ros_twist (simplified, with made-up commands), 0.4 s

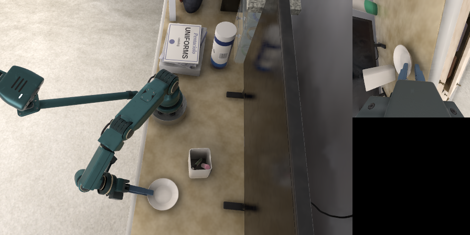R 289 -182 23, 34 69 -64, -28 -58 -77, 18. Camera 463 -128 967, -39 14 -91, 35 94 -1

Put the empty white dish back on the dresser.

twist: {linear: {x: -0.006, y: -0.013, z: 0.014}, angular: {x: -0.05, y: 0.01, z: 0.00}}
gripper: {position: 0.026}
